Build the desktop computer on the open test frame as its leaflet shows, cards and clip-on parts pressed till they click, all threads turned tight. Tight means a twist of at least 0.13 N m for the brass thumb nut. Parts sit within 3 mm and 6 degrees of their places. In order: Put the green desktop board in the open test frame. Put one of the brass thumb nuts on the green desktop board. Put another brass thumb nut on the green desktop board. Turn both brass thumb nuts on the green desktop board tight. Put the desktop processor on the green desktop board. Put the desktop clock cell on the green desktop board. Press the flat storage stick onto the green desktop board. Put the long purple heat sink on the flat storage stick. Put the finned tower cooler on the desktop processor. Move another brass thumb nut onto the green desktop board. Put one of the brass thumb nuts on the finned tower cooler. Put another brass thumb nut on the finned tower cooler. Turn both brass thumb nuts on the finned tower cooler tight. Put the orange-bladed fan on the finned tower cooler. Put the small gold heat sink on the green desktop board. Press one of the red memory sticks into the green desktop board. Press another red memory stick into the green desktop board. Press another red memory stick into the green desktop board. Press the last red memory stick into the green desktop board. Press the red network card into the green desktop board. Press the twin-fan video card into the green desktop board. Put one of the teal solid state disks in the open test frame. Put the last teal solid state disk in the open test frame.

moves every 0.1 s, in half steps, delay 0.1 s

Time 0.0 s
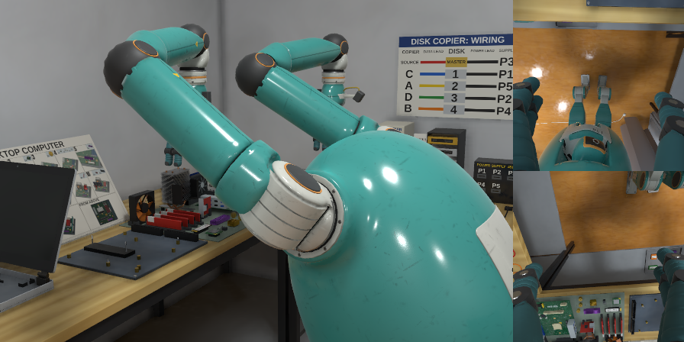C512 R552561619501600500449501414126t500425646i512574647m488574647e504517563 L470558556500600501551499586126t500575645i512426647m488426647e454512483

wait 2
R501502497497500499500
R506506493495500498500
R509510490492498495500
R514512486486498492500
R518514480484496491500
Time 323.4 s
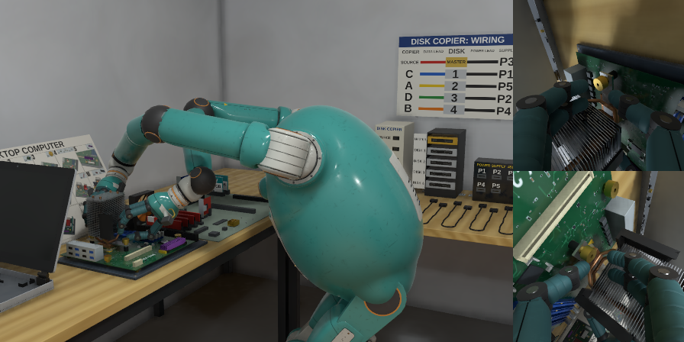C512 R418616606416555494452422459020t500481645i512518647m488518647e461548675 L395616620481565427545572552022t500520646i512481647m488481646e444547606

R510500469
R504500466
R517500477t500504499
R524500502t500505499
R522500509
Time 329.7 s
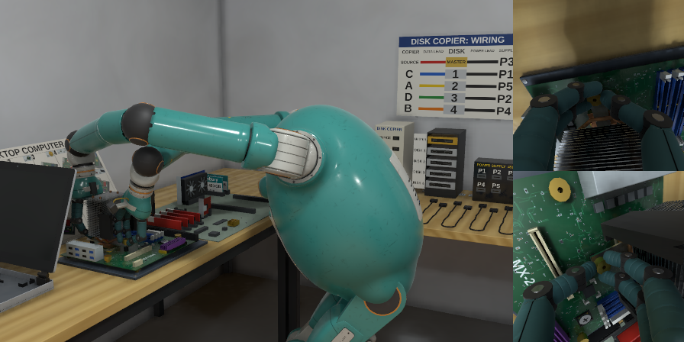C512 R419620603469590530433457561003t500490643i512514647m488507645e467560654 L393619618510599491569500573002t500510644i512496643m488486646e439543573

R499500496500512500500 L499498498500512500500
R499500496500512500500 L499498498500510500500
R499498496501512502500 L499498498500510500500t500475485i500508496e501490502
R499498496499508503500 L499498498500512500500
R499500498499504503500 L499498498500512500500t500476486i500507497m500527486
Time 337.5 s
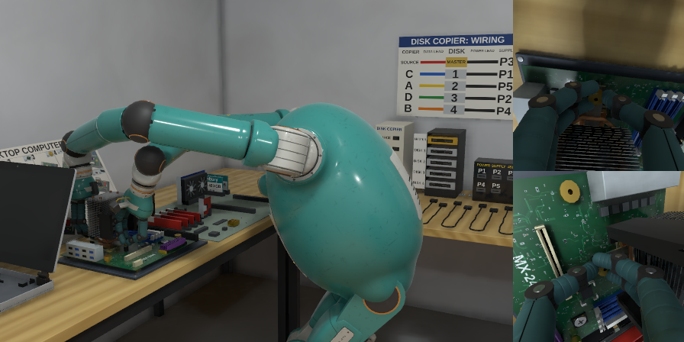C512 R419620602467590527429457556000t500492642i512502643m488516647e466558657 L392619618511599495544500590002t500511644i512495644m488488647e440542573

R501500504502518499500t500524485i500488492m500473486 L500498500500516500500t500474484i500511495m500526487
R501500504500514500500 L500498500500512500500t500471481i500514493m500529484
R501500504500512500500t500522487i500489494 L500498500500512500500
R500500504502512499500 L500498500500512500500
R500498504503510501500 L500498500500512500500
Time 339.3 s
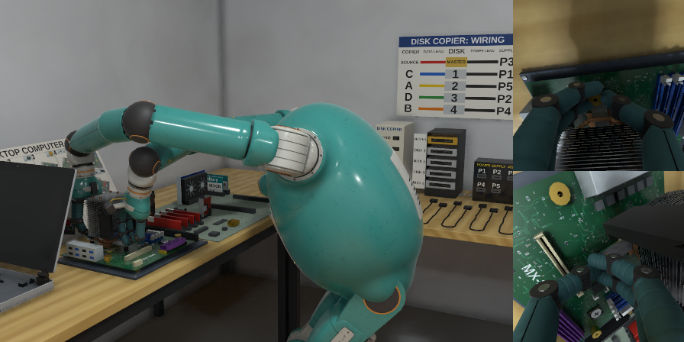C512 R421619602473591533440457568000t500496642i512497641m488504644e471560649 L393619618509599491564501577002t500511644i512496644m488487647e439542574

Rt500490503i500516506 L499498498500526500500
L499498498502528499500
Rt500490503i500517506m500507503 L499498498500530500500
Rt500490503m500508503 L499498498500528500500
Rt500489503m500509504 L499498498500520500500
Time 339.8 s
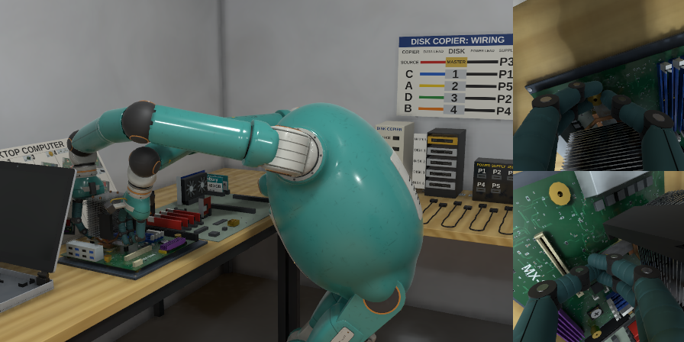C512 R421619602473591533440458568000t500495642i512497641m488504644e471560649 L393619618507599490579501561002t500511644i512496644m488487647e439542573

Ri500518507m500509504
Rm500507503
Rt500499500i500516506m500506502
R498500501500500500500i500516507 L498500501i500510495m500531482
Rt500502500i500517507
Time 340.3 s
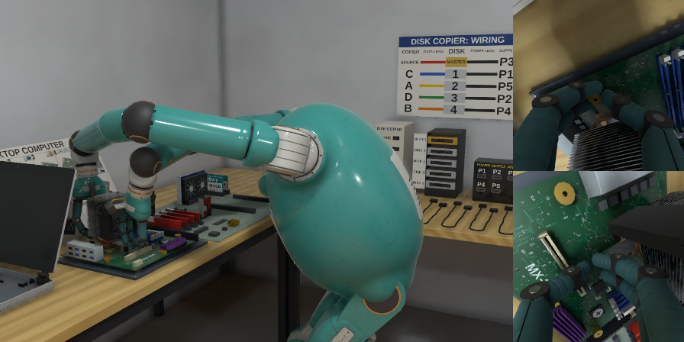C512 R421620601473591532439458567004t500485645i512501642m488510647e471560648 L393619618506599489584501554002t500511644i512496644m488487647e440542573

Ri500516507m500503501
Rt500502501i500516506
Rt500499501i500519506m500503500 Lt500473483i500509496m500529484
Rt500493500i500527504m500510499 Lt500486493i500505498m500515493
Rt500493500i500529504m500511499 Lt500501500i500499500m500500501
Ri500530504 Lt500501500i500499500m500499500
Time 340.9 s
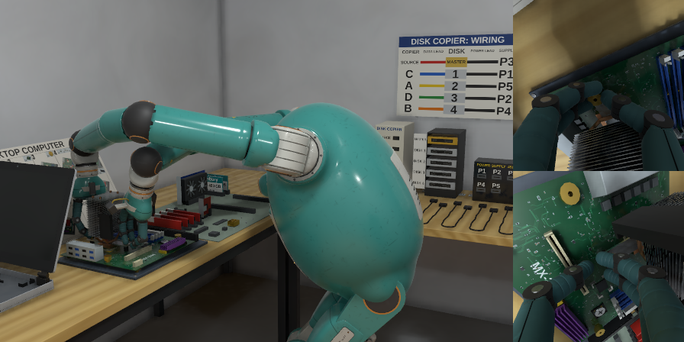C512 R422620600473591532439458567009t500485645i512506645m488514647e471560648 L393619618506599489584501554002t500511644i512496644m488487647e439542573

Ri500529505m500508500 Lt500502500i500497500m500498500
Rt500500501i500529505 Lt500502499i500496500m500497499
Ri500530505m500507501 Lt500504500i500490501m500496499
R488498513i500532505 Lt500505501i500487502
Rt500498500i500533505m500506502 L500502500t500503501i500487502
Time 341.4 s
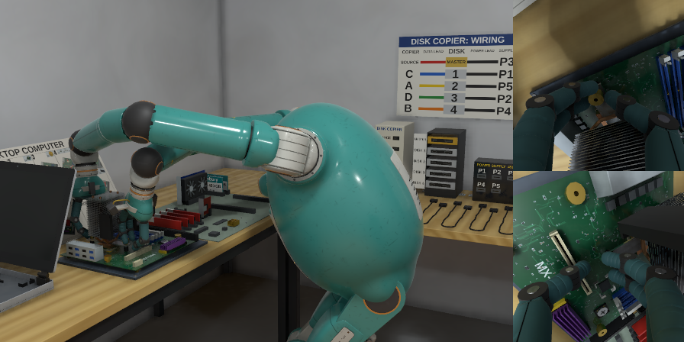C512 R423620599473591532438459567016t500482645i512512644m488519645e471560648 L393619618506599489584501554014t500516644i512489645m488482647e439542573

Ri500534505 Li500493501m500499500
Rt500497500i500534504m500505502 Li500499501m500501500
R485494516i500535505 L499498503m500501500
R483490517t500496501i500536504m500504502 L498492501i500502500
R482484522501484504500i500537504m500503502 L496486501500486500500e502486506
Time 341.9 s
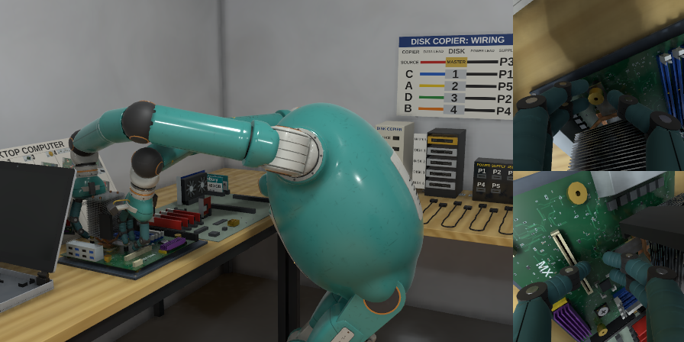C512 R423620599474591531438459567017t500482645i512513645m488520646e471560648 L393619618506599489584501554020t500519645i512481647m488482647e439542573

R484478525501456504500i500539504m500503502 L496484501500462500500
R483476528500436504500i500540504m500504502 L495486504500446500500
R485488527499426503500t500501500i500536504 L494494502499438498500
R497500514500432500500i500493500m500499500 L496498500501436497500
R493500511501462502500i500486499m500496499 L497498497502436499500
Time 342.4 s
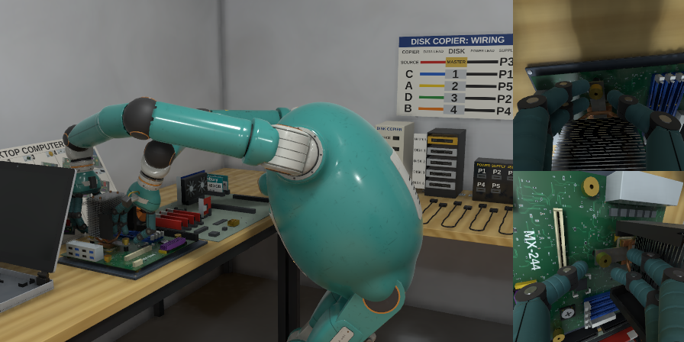C512 R421616603460591515414458530035t500480646i512541650m488522648e463555664 L392616618510599493555500583020t500519645i512482646m488482647e440540574

Rt500501500i500482498 L497500497500446500500
Ri500485497m500498499 L497500499500470500500
Ri500490498
hold
hold
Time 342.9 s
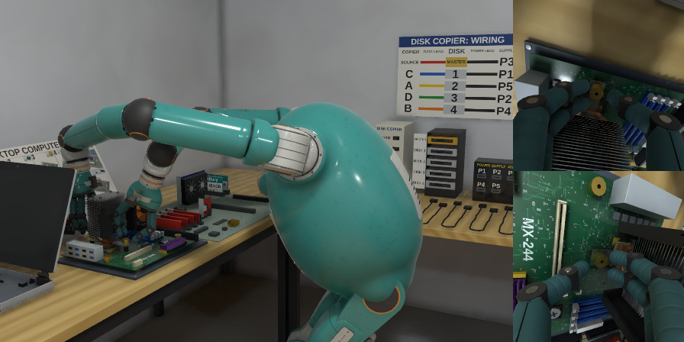C512 R421617604459590511412457521021t500481646i512520647m488518647e461554669 L392616618512599497526500596020t500519645i512482646m488482647e440540573

R499502498 L503504501500498500500
R499506496502500499500 L504508500
R497512499 L504514499
R494516500 L502518499
R494512502 L502514499
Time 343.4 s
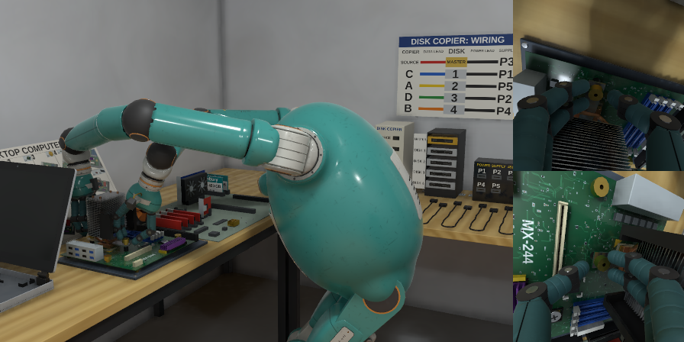C512 R420618603459590512412457521021t500481646i512519647m488518647e462555668 L392618618512599497526500597020t500519645i512482646m488482647e440541572

Le501494502
hold
hold
hold
hold
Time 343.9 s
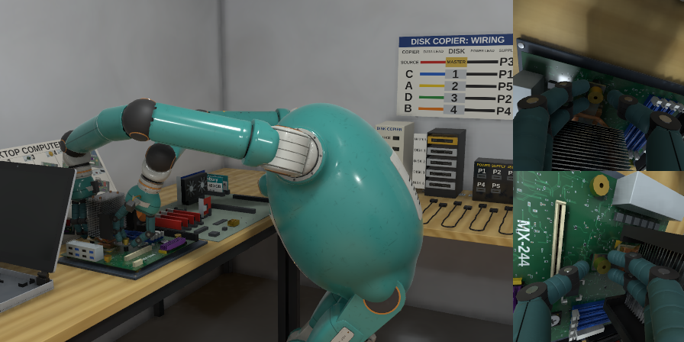C512 R420619604459590511412457521021t500481646i512519647m488518647e461556668 L393619618512599497526500597020t500519645i512482646m488482647e440541572

R498500501t500505500i500494500m500494500 L498502501t500496500i500505500m500505500
L496500501
R498500501498500501500t500505500i500494500m500494500 L498500501i500505500m500505500
Rt500505500i500499499m500499500 Lt500496501i500505500m500500499
Rt500512495i500489496m500490496 L500500500i500504500m500500499
Rt500523487i500480490m500481491 Lt500501500i500501500m500502500
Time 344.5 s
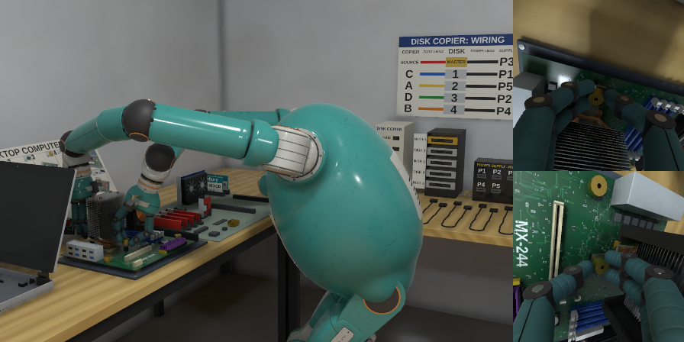C512 R419619604459590511412457521010t500487646i512515647m488513647e461556669 L392619618512599497526500597010t500514646i512488647m488484647e440541573

Rt500528482i500474487m500476487 Lt500489494i500509496m500512496
Rt500525485i500475488m500478489 Lt500477487i500517491m500521491
Rt500526484i500472486m500477488 Lt500471482i500522488m500526487
Rt500527484i500469484m500486493 Lt500471482m500526487
Rm500487494 Li500516492m500528486
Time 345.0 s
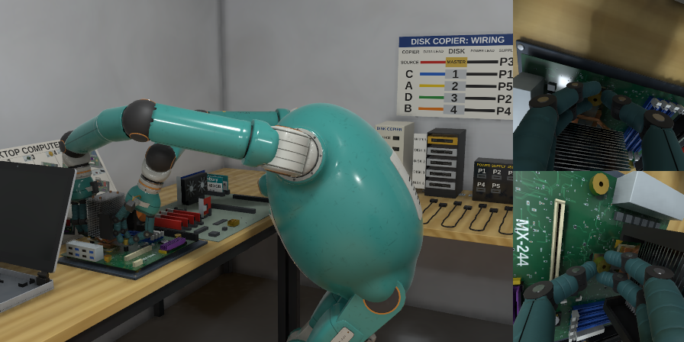C512 R420620604459591511412458521002t500490643i512514647m488504643e461556669 L392619618512599497526500597003t500511644i512495643m488486646e440541573

hold
R497498497500502500500t500525485m500488494 L499498498503502501500
R497498497500514500500 L499498498503512501500t500472482
R496498495499526503500t500523487i500470485m500490495 L499498498500524500500
R496498495499532503500 L501498497498532501500i500511494m500529485
R496498495498532501500i500473487m500490495 L499498498500534500500t500473483i500502500
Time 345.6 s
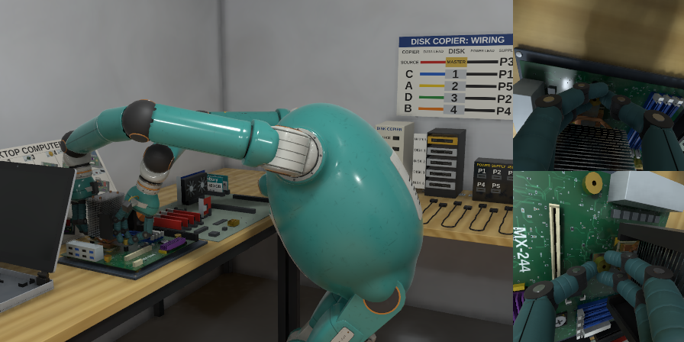C512 R420620604461590516415457532002t500491643i512515647m488505644e462556666 L393619618512599496537499593000t500509643i512505639m488486646e440541573

R496498495500534500500t500522488i500474487 L497498497500532500500t500476485i500504497m500527486
R496500495499532503500t500521488i500475487 L497498497500530500500t500477486
R494500496499524503500t500520489m500490494 L496498495500524500500
R495498498499518503500i500475488m500490495 L496498495501516502500t500478487i500503498m500526487
R495498498500514500500t500519490 L494498496501512502500
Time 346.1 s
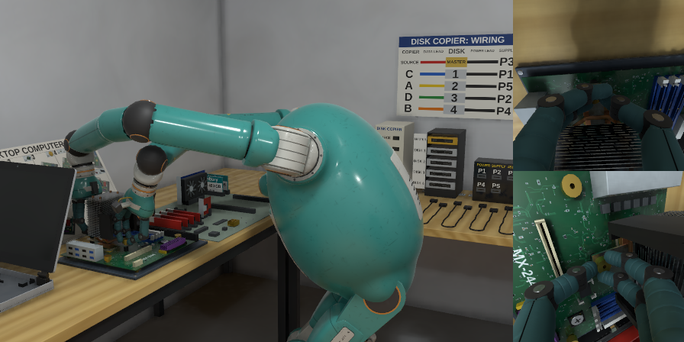C512 R420620603466590526427457553002t500491643i512515647m488506645e466558657 L393619618510599493561499579000t500509643i512506638m488487646e440542573

R495500498500512500500 L492500497501512502500
R497500497499512503500t500520489i500477489m500487492 L492500497500512500500
R497500497499512503500 L492500497500510500500t500478488i500502499m500524488
R495500498500512500500 L493500498499510503500
R495498498500512500500 L493500498499512503500i500502500m500523489
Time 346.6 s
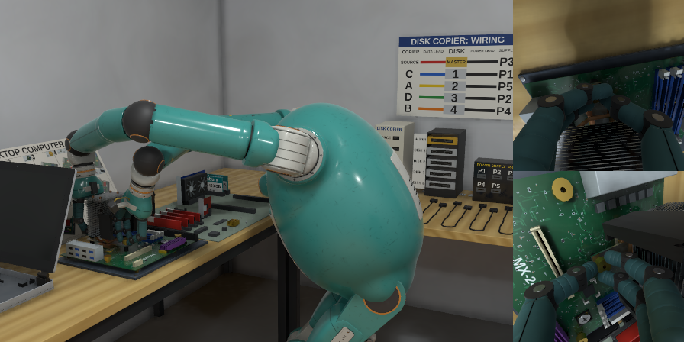C512 R420620603468590529432457560002t500491643i512515647m488506645e467558654 L394619618510599492568499574000t500509643i512506638m488488646e440542573

R495500498501512502500 L490500497501512502500t500479489
R495500498501512502500 L490500497500510500500t500479488i500501500m500520490
R495498498500512500500 L491500499500510500500t500480489m500519491
R495498498498512501500 L491500499501512502500t500481490i500499501m500518492
L493500498501512502500t500482491i500498501m500517492
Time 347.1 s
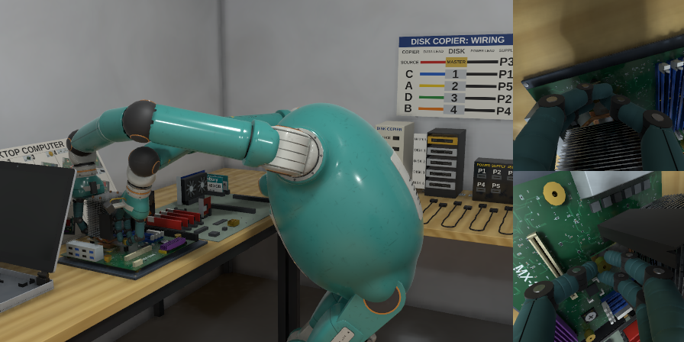C512 R419620603472590532438457566002t500491643i512515647m488506645e470559650 L394619618509599491575500566000t500509643i512506639m488488647e440542573

L491500499501512502500t500483491
R498502501500500500500 L497502499500498500500i500498501m500517492
hold
hold
hold
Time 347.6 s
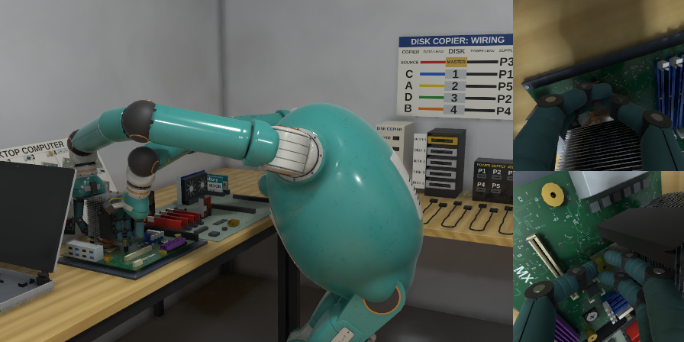C512 R419620603472591532439458567002t500491643i512515647m488506645e470559650 L394619618508599491576500565000t500509643i512506639m488488647e440542572

hold
Rt500521488i500476489m500485492 L493502498500514500500
L489502498499526503500t500484493i500498502m500517493
L489502498499520503500
Lt500484492m500516493
R498502501500500500500 L498502501500498500500t500484492i500497502
